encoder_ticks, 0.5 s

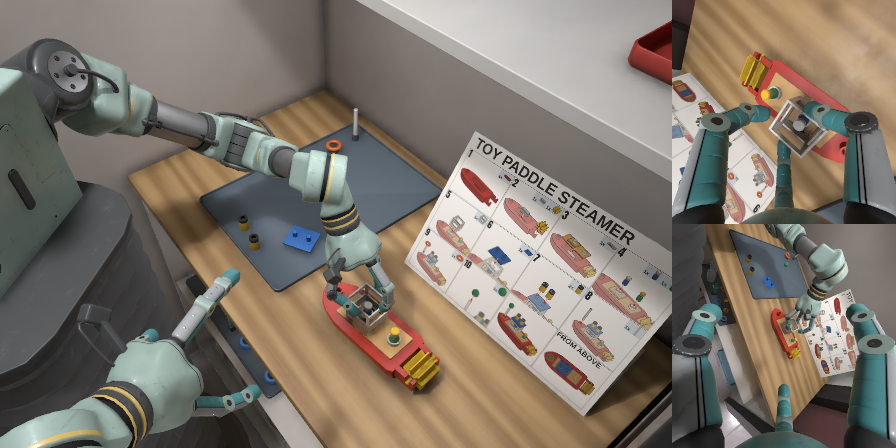R joints 50 43 -38 136 -112 79 -137, 368 -37 327, 7 84 -53, 96 8 26, 142, tips 0 -82 147, 71 41 147, -71 41 147. L joints 30 38 -30 113 79 -103 100, 522 209 106, 41 -27 -87, -84 -50 -24, 49, tips 0 35 147, 23 -13 144, -31 -18 146. Torso joints 485. Base. Camera 597 -318 881, -17 65 -74, 97 24 -1
2615,2542,1619,3597,777,2951,488,142,0,-82,147,71,41,147,-71,41,147,2388,2478,1705,3331,2952,879,3190,49,0,35,147,23,-13,144,-31,-18,146,485,0,0,2048

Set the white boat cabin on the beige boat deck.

2615,2542,1619,3597,777,2951,488,142,0,-82,147,71,41,147,-71,41,147,2382,2475,1707,3323,2945,892,3171,33,0,31,146,22,-13,144,-28,-14,145,485,0,0,2048
